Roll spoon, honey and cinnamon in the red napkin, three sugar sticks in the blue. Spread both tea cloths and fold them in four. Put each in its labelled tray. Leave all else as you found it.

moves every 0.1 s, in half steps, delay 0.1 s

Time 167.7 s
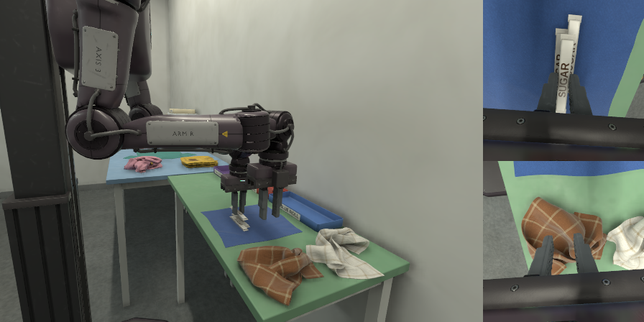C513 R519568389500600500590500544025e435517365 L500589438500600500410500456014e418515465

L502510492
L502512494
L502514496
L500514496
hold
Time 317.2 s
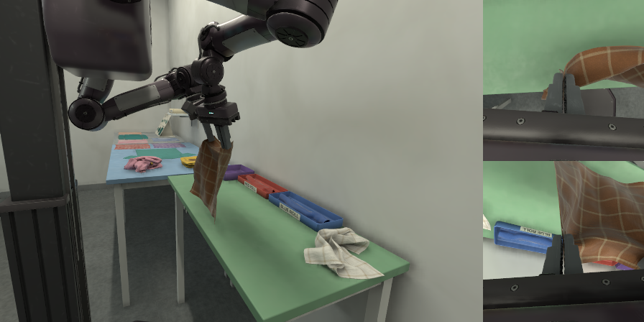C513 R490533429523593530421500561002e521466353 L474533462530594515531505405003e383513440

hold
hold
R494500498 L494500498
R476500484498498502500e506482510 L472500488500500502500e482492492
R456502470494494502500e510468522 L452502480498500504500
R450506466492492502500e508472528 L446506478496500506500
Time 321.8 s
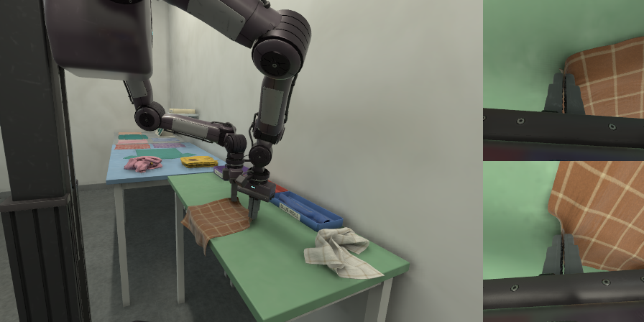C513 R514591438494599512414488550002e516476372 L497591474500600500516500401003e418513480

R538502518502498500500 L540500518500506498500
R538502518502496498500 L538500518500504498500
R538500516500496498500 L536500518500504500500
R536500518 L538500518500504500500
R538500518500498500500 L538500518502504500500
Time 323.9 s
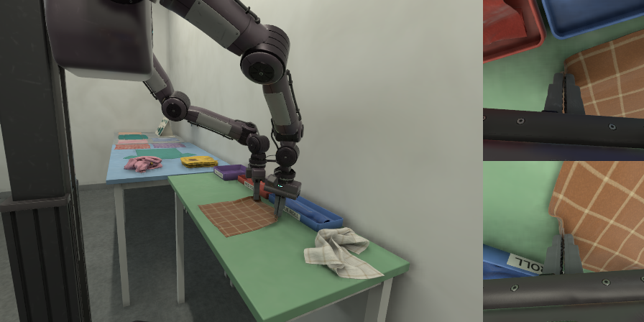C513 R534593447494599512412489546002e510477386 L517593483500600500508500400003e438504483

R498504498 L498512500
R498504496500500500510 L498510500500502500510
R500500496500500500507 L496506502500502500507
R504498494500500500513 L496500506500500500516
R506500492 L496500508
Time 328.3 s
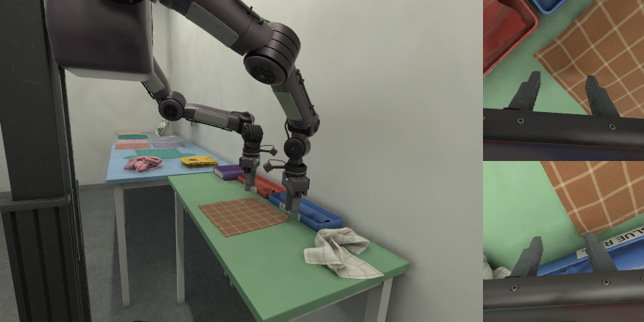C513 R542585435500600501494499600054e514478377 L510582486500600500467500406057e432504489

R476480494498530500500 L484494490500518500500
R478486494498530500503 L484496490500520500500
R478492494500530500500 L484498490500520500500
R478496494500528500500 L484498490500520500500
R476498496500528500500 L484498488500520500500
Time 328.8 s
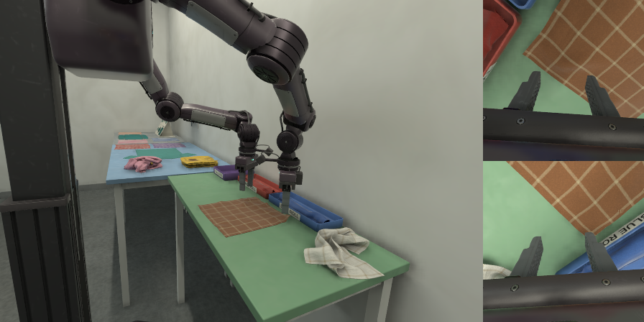C513 R536582434500600500522500598057e514479371 L506582483500600500450500414057e429505491

R478500496500530500500 L484500488500518500500
R476500498500530500500 L484500490500518500500
R474500498500530500500e496506500 L484500490500520500500
R476500498500530500500 L482500488500520500500
R476500498500530500500 L482502488500518500500
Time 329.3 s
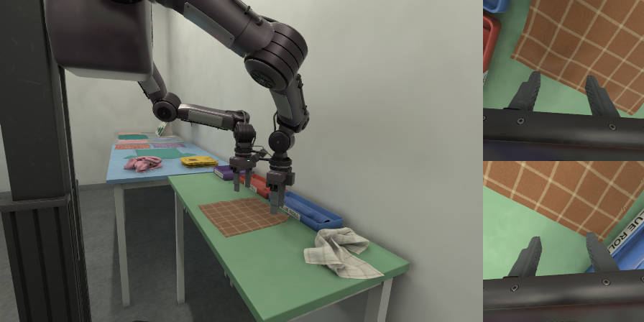C513 R530582434500600500549500587057e513481368 L502582481501600500434500425057e426505492

R474502500500530500500 L482502490500518502500
R472504500500530500500 L484502488500520500500
R472504500500530500500 L484502488500520500500
R472504498500530500500 L482504488500518500500
R472504500500528500500 L482506488500518500500
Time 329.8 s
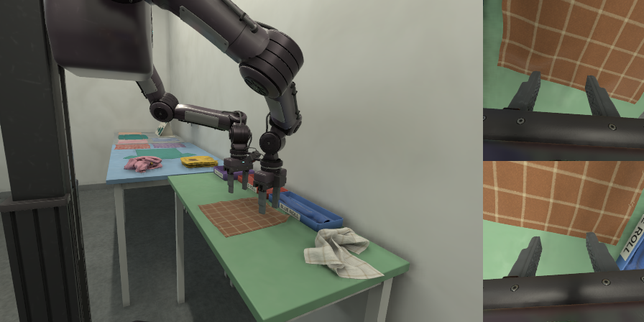C513 R523583434500600500572500569057e511485366 L497583478500600500422500438057e423506493

R470506500500528500500 L482506486500520500500
R470508502500530500500 L482506486500520500500
R472510500500528500500 L484508488500518500500
R482506500500516500500 L490504492500510500500
R492500500500506500500
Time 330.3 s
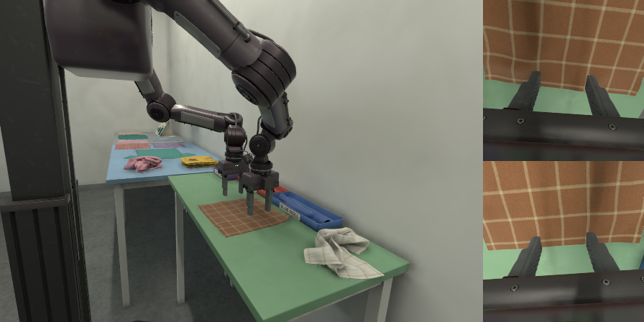C513 R516586434500600500587500550057e508489365 L493585475500600500413500451057e421506494

hold
hold
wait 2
R500498498
R502500500
hold
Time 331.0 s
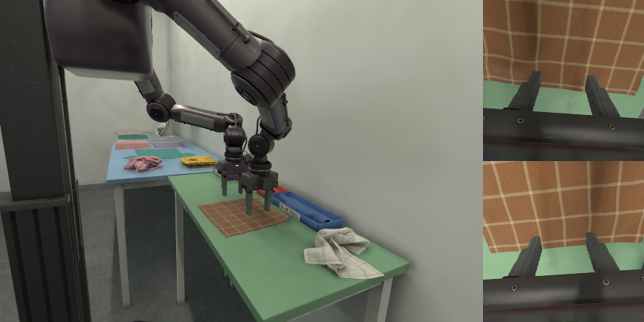C513 R516586435500600500587500549057e508489365 L493585475500600500413500451057e421506494

hold
hold
R496514498 L498514500
R496530498 L496530500
R494536500 L496534502
R494532502 L496532502
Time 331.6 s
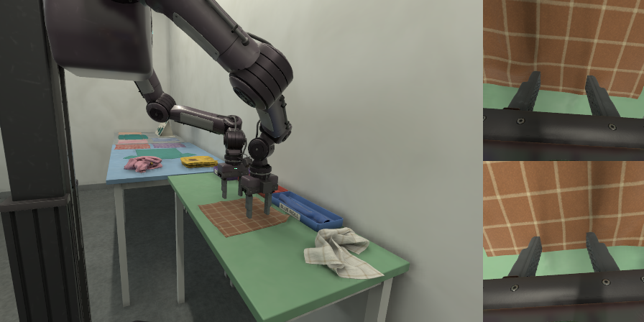C513 R516590435500600500587500549057e507491367 L493590475500600500413500451057e421506494

R496522500 L498524500500502498500
R498512498 L498514498
R498508498 L498508498
R498508498 L498506498
L498504498
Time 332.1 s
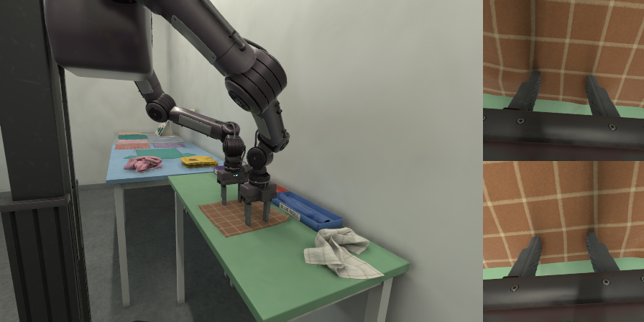C513 R515595435500600500587500549057e505492369 L493595475500600500412500452057e420506494

hold
hold
R498502498500500500496 L498500498500500500495
hold
R498502498500500500496
hold
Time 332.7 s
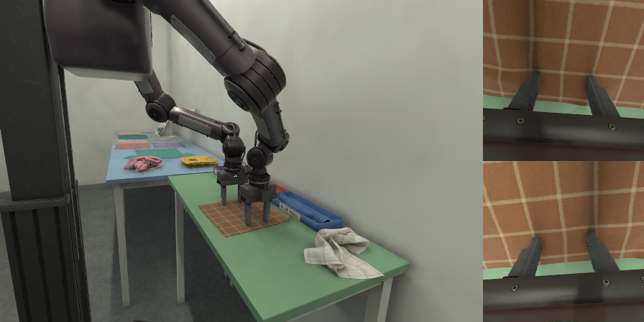C513 R515595435500600499587500549057e505492369 L493595475500600500412500452053e420506494

hold
R498502498500500500497
hold
hold
R498502498502500500496 L498500498500500500494
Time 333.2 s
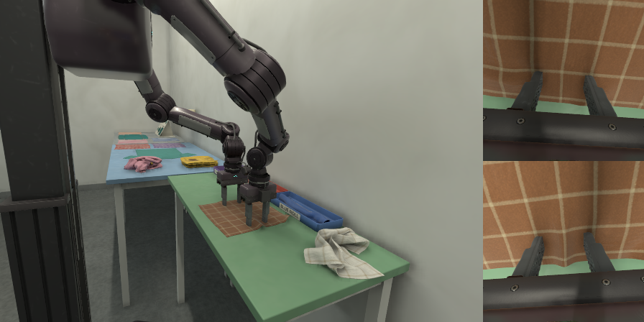C513 R515595435500600499587500549050e505492369 L493595475500600500412500452052e420506494

hold
hold
hold
hold
hold
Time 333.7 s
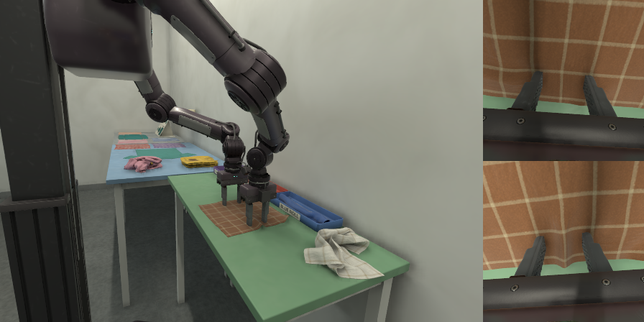C513 R515595435500600500587500549046e505492368 L493595475500600500412500452047e420506494

hold
hold
R498504498500502500494 L498500500500500500494
hold
R498502498500500500500
hold
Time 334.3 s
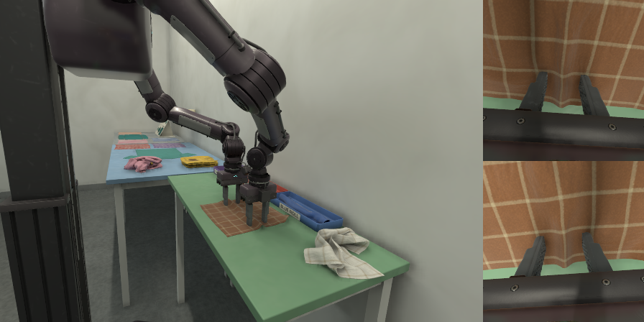C513 R515595435500600500587500549046e505492369 L493595475500600500412500452041e420506494

hold
hold
R498502496500500500494 L500500500500500500494
hold
hold
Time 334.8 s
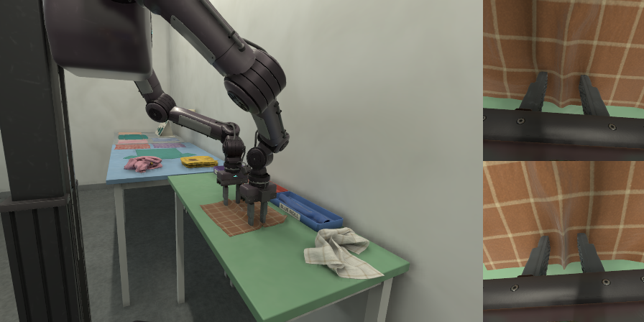C513 R515595435500600500587500549035e505492369 L493595475500600500412500452040e421506494

hold
L498500498
hold
R498504498500500500494 L498500498500500500494
hold
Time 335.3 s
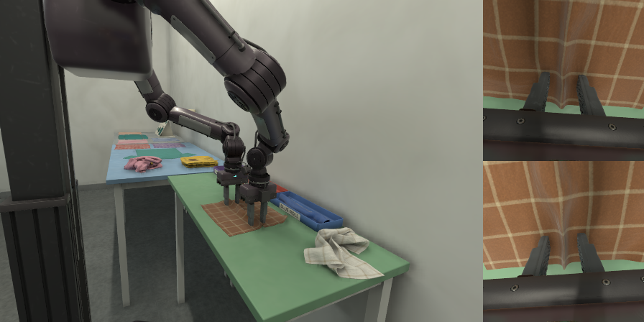C513 R515595435500600500587500549035e505492369 L493595475500600500412500452029e420506494

hold
hold
hold
hold
R498502496500500500494 L500500498500500500495
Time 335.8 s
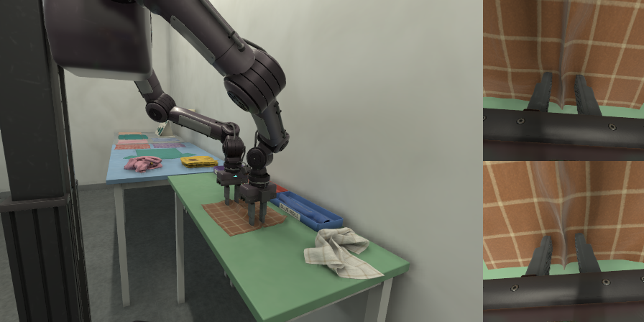C513 R515595435500600500587500549029e505492369 L493595475500600500412500452029e420506494

hold
hold
hold
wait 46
R500504496500500500494 L498500498500500500494
hold
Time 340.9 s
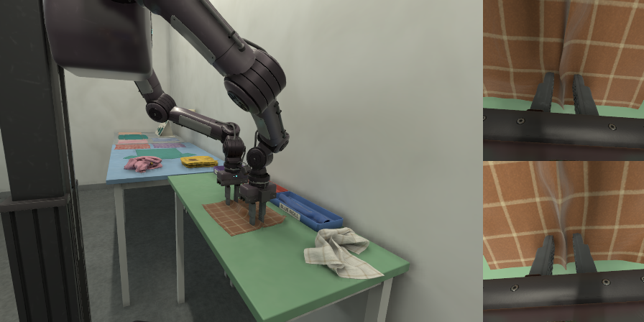C513 R515595435500600500587500549023e505492369 L493595475500600500412500452024e421506494

hold
hold
L500500500500500500497
hold
R498502496500502500493 L498500500500500500496
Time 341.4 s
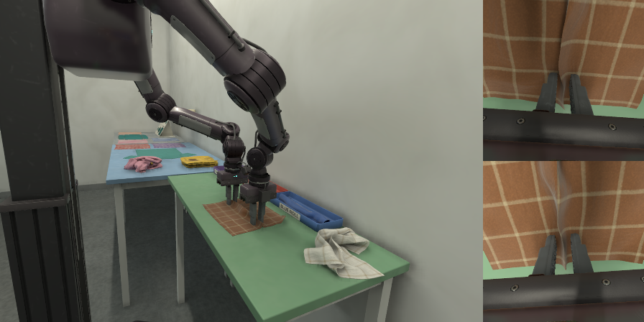C513 R515595435500600500587500549018e505492369 L493595475500600500412500452015e421506494

hold
hold
hold
R498504496500500500497 L498500498500500500496
R498504496500500500497
R498502496500500500497
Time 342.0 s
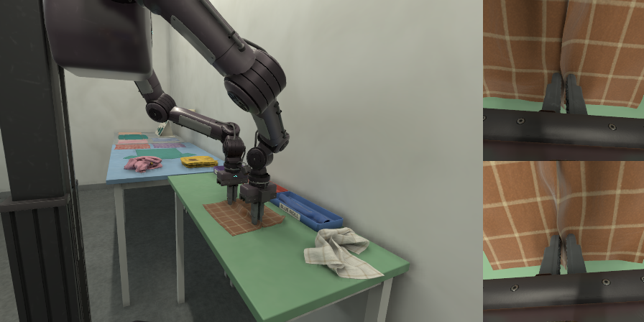C513 R515595435500600500587500549007e505492368 L493595475500600500412500452006e421506494

hold
L500500500500500500495
hold
hold
hold
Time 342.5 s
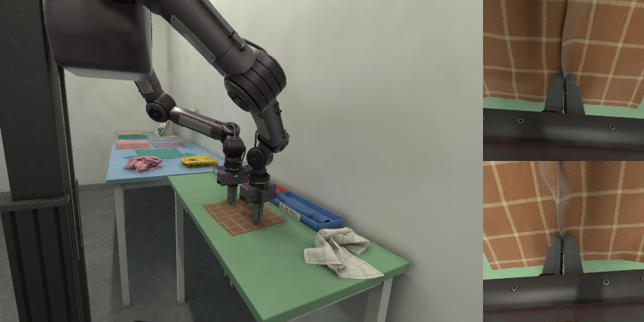C513 R515595435500600500587500549003e505492368 L493595475500600500412500452002e421506494

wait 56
R500488498 L498486500
R500472498 L498470500
R500462498 L500460500
R498460498 L500458498
R500458498 L500458498
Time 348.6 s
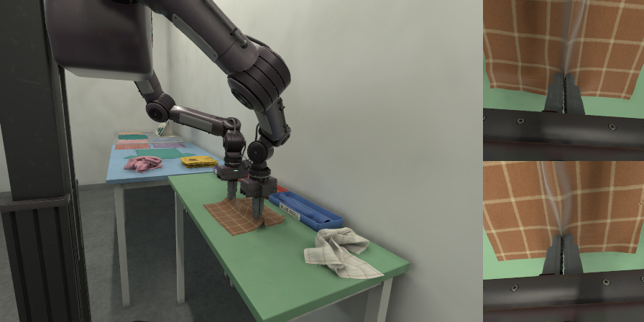C513 R516588435500600500587500549002e507491366 L493588475500600500412500452002e420506495

R500458500 L500460500
R502456500502500496500 L502456502502500496500
R504454502504502492500e516484488 L506452504506502490500
R504450506504502490500 L506450506506502488500e496492518
R504452506504502488500 L508452508506502490500e502484526
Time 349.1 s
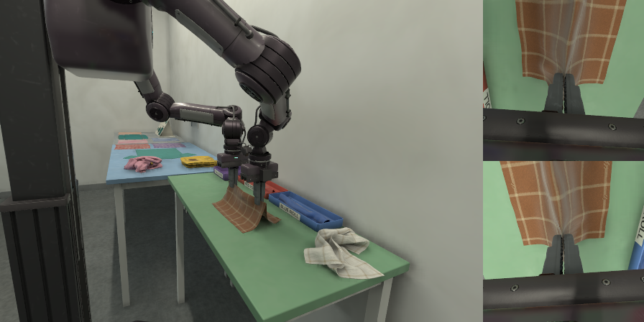C513 R517576436505600502588494548002e511487363 L494575476506600503412507453002e419505497

R506458508506502488500 L510458512506502490500e506478530
R508466508506502490500 L512464514506502490500e504476532
R510472514508502486500 L516472514506502486500e496476532
R514478518508504482500 L520478518508502482500e486482528
R520482518508504482500 L524482522510504480500
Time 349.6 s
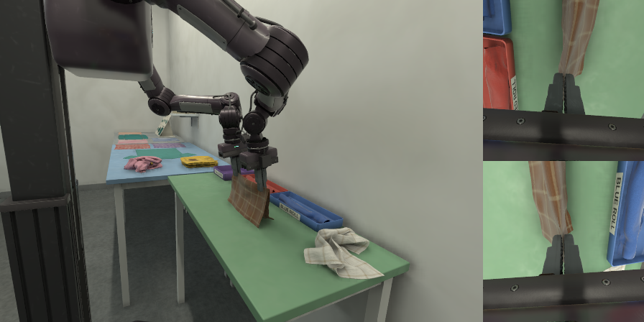C513 R520567440519598509587479545002e512485360 L499567481518598509413521455002e417499505

R526484522510502482500 L528486524510504480500
R530488524510502480500 L532488528510502482500
R528492524510502482500 L534490528508502482500
R518496516506502490500 L522494516506502488500
R506498504502502496500
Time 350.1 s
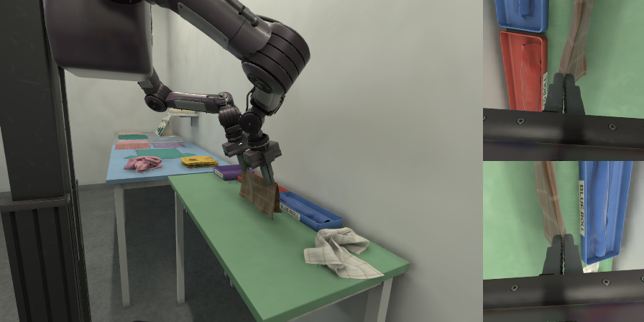C513 R527564446533593516584463541002e513484361 L507564488533593516416537460002e413496510

hold
hold
hold
hold
hold
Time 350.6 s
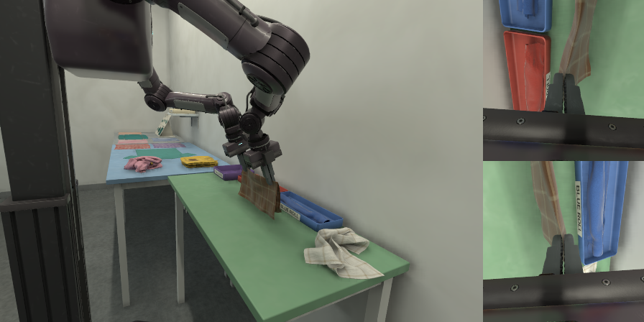C513 R527564446534593516584463540002e513484361 L507564487534593516416537460002e413496510

hold
hold
hold
hold
hold
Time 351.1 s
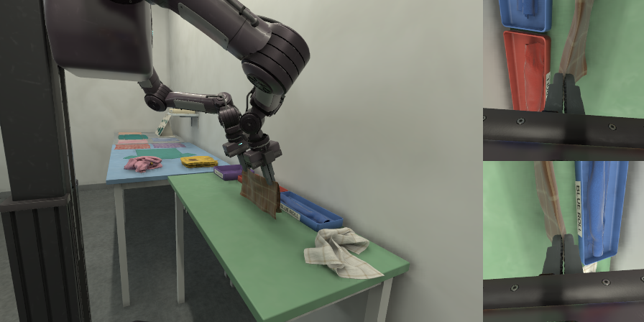C513 R527564446534593516584463540002e513484361 L507564488534593516416537460002e413496510

hold
hold
hold
hold
hold
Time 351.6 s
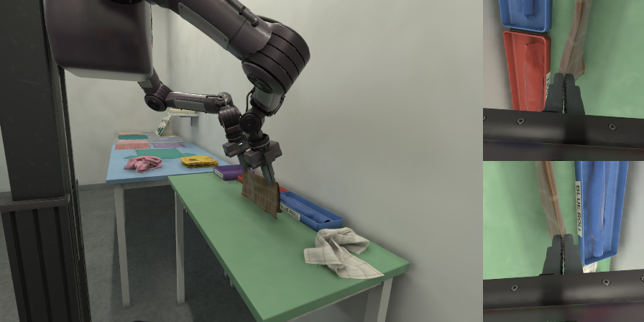C513 R527564446534593516584463540002e513484361 L507564487533593516416537460002e413496510

hold
hold
hold
hold
hold
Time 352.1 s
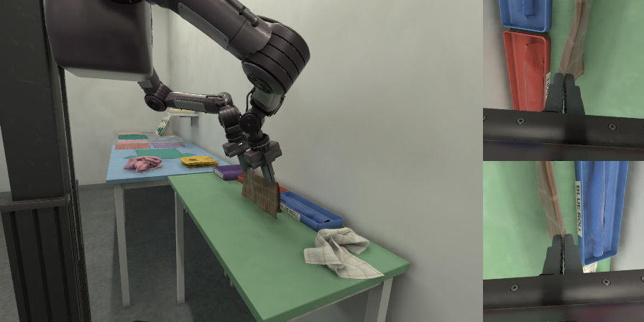C513 R527564446534593516584463540002e513484361 L507564487533593516416537460002e413496510

hold
hold
hold
hold
hold
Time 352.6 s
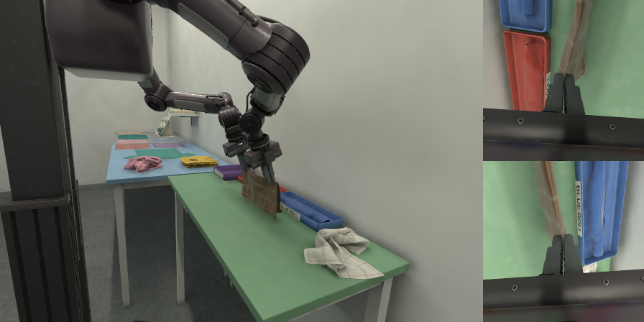C513 R527564446534593516584463540002e513484361 L507564487533593516416537460002e413496510

hold
R494510496502500498500 L494510496500500498500
R490520494502500496500 L490520494502500496500
R486524492502500496500 L488522494502500494500
R486520492502500496500 L486520492502500494500
R486518492502500496500 L484518492502500496500
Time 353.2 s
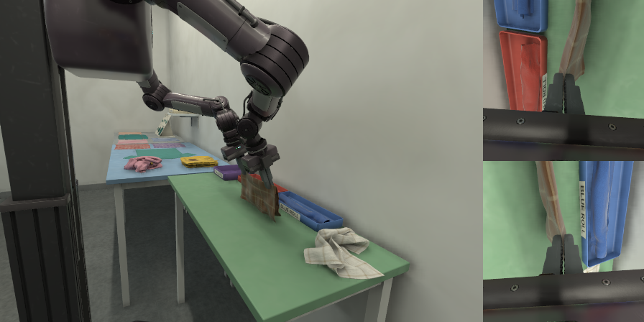C513 R525569445536592517583460540002e512485359 L505568487536592517417540460002e409495512

R484516492502498496500 L484516490502500496500
R482514492504500494500 L484514490502500494500
R480512490504500494500 L482510490504500494500
R478510488502500496500 L478508488504502494500
R478508488502500496500 L476508488
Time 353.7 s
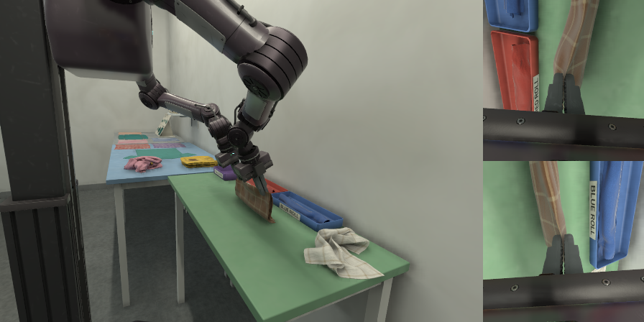C513 R520573443540590519581456539002e511487356 L500573484540589520419545461002e405493514

R476506488504500494500 L476508488502500494500
R476506488504500494500 L476508488
R478508488502500494500 L476508486502500494500
R478510488502500494500 L478510488504500494500
R480510488502500496500 L480510490504500494500
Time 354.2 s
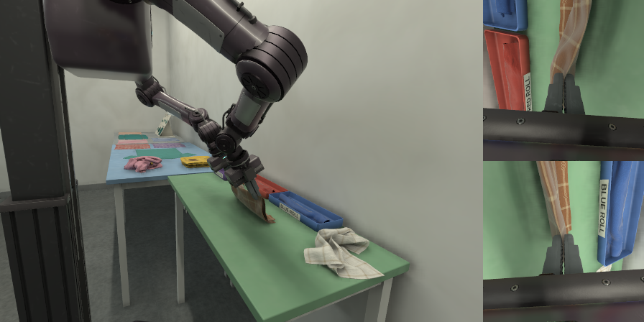C513 R514576440545587521578451538002e511487354 L494575481544587521421549462002e402491516

R482512490502500494500 L482510490502500494500
R482512490504500494500 L482512490502500494500
R482512490504500494500 L482514490504500494500
R484514490504500494500 L484514490504500494500
R482516492502500494500 L484514490502500494500
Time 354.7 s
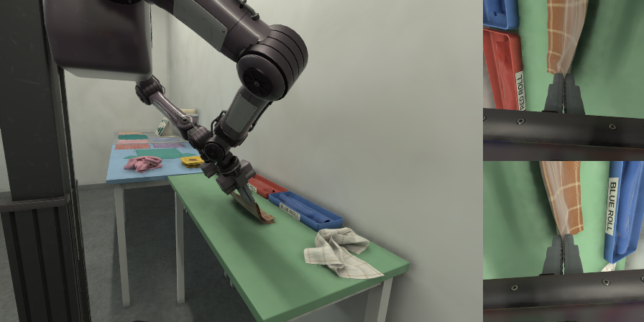C513 R509579438549584523576446536002e511486356 L489579479549584524424554464002e402490517

R484514492502500494500 L484516492502500494500
R484514492504500494500 L482516492504500494500
R484516490504500494500 L482516490504500494500
R482518490502500494500 L482516490504500494500
R482518490502500494500 L484516492504500492500
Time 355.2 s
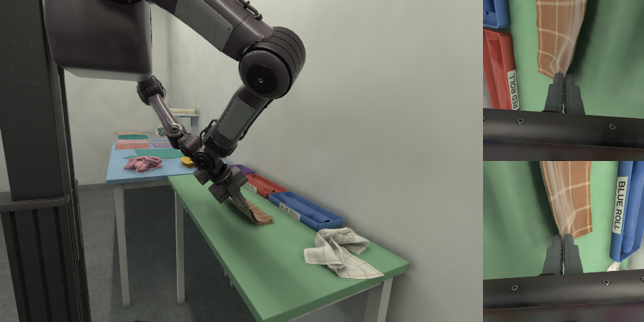C513 R505584436554580525572440535002e512486360 L485584477553581526427559465002e403491516

R482518492504500494500 L482518490502500492500
R484518490504500494500 L482520490504500494500
R482520490504498494500 L482520490504500494500
R482522490504500492500 L482520490504500492500
R484520490 L482520490504500492500
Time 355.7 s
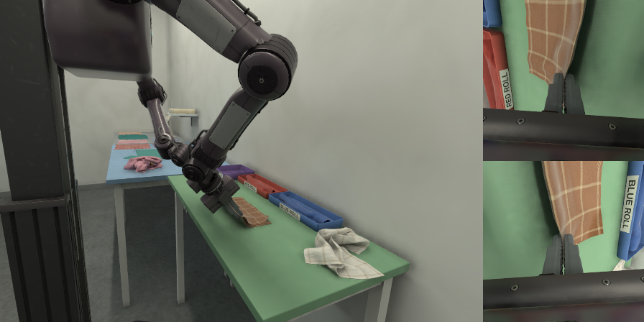C513 R501590433558576528568435533002e510487368 L480589475558576528431565467002e405495512

R486512494502500496500 L488512492
hold
hold
hold
hold
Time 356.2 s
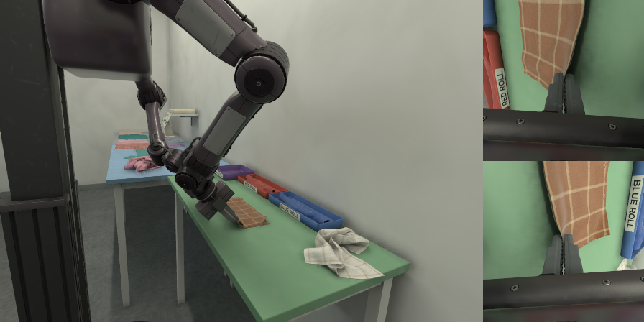C513 R499592433561574529567433532002e509488370 L479592474560574529433567468002e405497511

hold
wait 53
R500500498500500500505 L500498500500500500510
L500498500500500500505
R500498498500500500507 L500498498500500500507
R498498498
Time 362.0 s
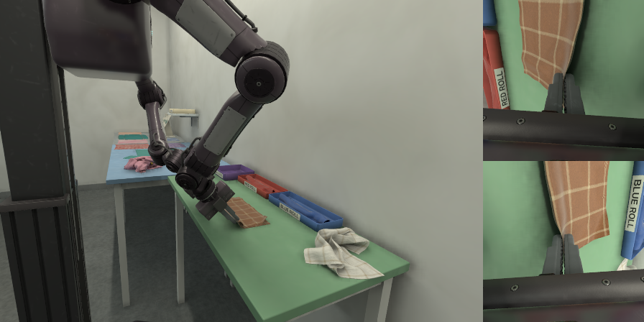C513 R499592433560574529567433532009e509488370 L479592474560574529433567468002e405496511

hold
hold
hold
hold
hold
hold
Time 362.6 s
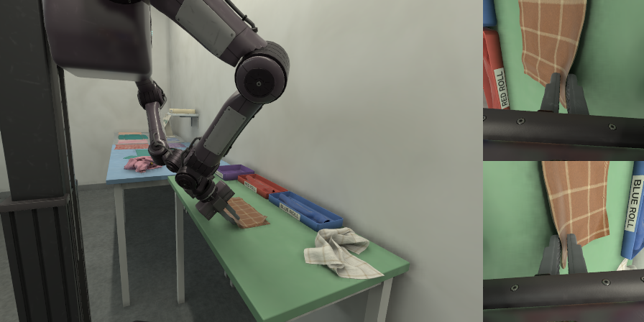C513 R499592433560574529567433532009e509488370 L479592474560574529433567468009e405496511

R500498498500500500505 L498500498500500500505
hold
hold
hold
hold
hold
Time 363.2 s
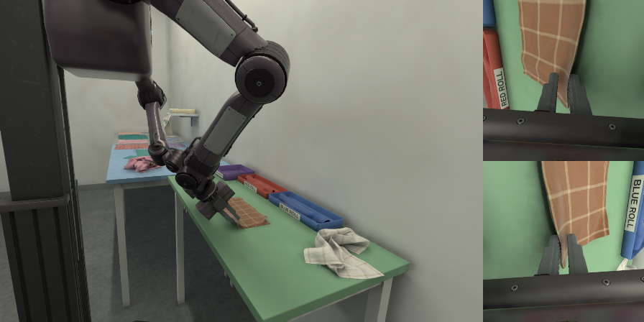C513 R499592433560574529567433532014e509488370 L479592474560575529433567468014e405497511

R498500498
L498498498
R494498496 L494498496
R486498492 L486498492
R480500488 L478498490
R476500488 L476498488
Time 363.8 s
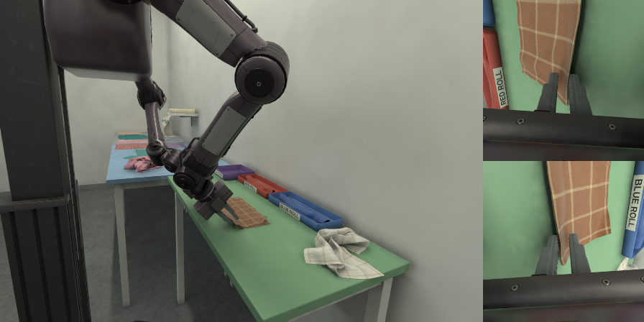C513 R496592431560574529567433532014e509488370 L476592473560575529433567468014e404497511

R476498488 L478498488
R478498488 L480500488
R478500488 L478500488
R478500488 L478500488e502502496
R482500490 L480498490e504502498
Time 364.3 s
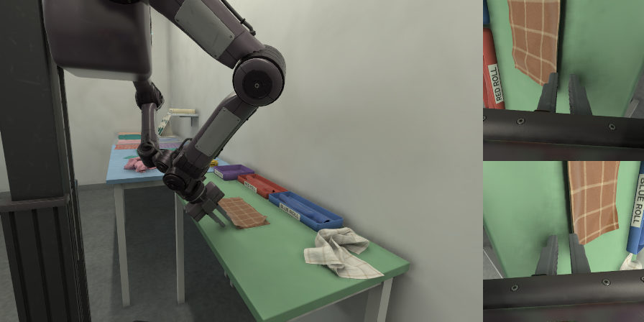C513 R490592428560574529567433532014e508489371 L470592470560575529433567468014e404498510

R490500494
hold
L500500498
hold
hold
R496484490500504506505 L496482496492492502506
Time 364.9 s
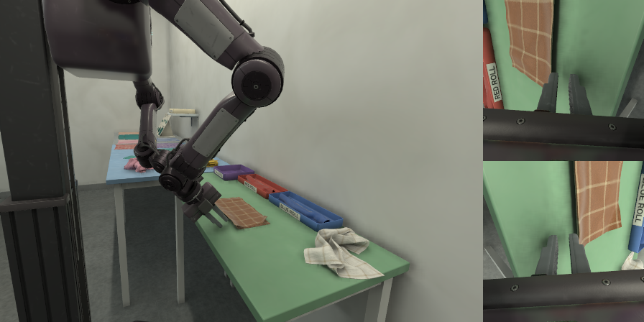C513 R489592428560574529567433532014e507489371 L469592469560575529433567468014e404498510

R494468484502508512511 L494466492484484506511
R496464482502510514500 L496460488482482508500
R498466480502510514516 L498464488482482508517
R500470480502510514500 L500472488482482508500
R502474480502508514500 L500478488482482508511
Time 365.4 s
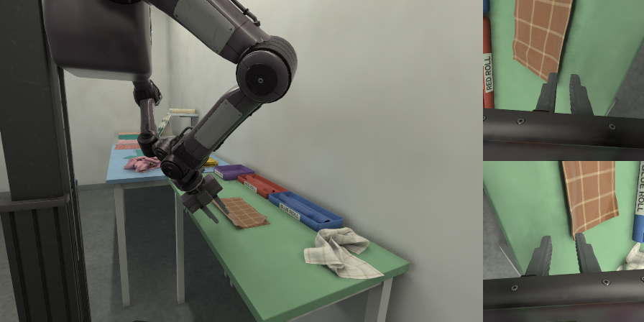C513 R488584424554581525576441526030e511487357 L468584467551582526435556449030e398493514

R502480478502510512500 L502484488482478506500
R506482478502512512503 L506490488484474506504
R508484478502514512500 L510494488484474508500
R508486474502514512500e488500446 L514492488484474508504
R508488474502512512500e486498448 L518494490486472508500
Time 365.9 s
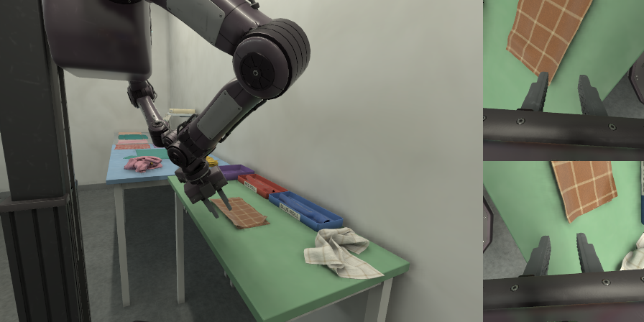C513 R490579418546587521586451516033e509486341 L471581464540589522446542427042e392496511

R510488474502512510503 L522494488486474508504
R510490472500512510500 L524496488484474508500
R510490472500512512500 L524496490484472506504
R510490472502514512500 L526496492486472506500
R510490472502514512503 L528496492486474508504
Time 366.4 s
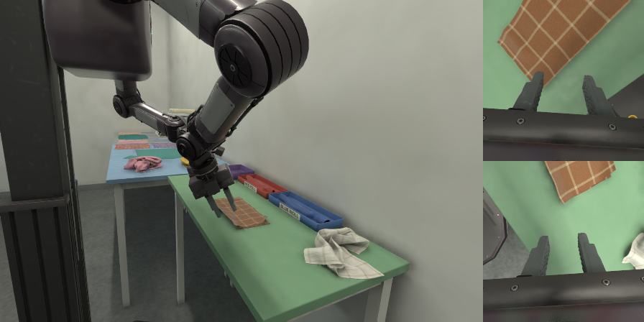C513 R493576411538591517592461505036e503487326 L477579462528594517465527410050e385507494

R510490472500512512500 L528496492486474508500
R510490472500512512500 L528496492486472508504
R510490474502512510500 L526498492484472506500
R510490474502514510503 L522500492486472506500
R508490474500514510500 L518500494490474506500
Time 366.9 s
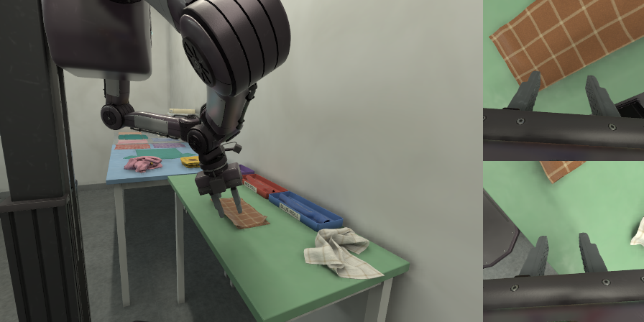C513 R496573403529595514596471493042e497486317 L485579459517598509489511401058e388516472

R508490476500512508500 L518500496492474506500
R510490478500512508500 L518502496494472508500
R512490476498514508504 L518504494494474506504
R512490476498514508500 L518506494494474506500
R510490478500512508500 L518508496494472506505
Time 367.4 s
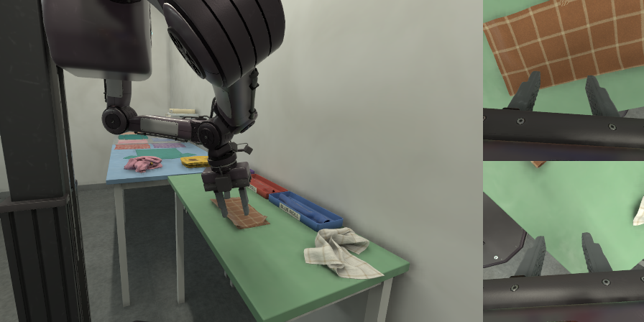C513 R500571396523597510596479481046e495484313 L490580458509600505514504401058e397518464

R512492478500512508500 L516510496496472506500
R512492478500514508504 L516510496496474506500
R512490478500514506500 L516510496494474508500
R510490480500512506500 L514510498494476506500
R506494488 L506508500496484504500
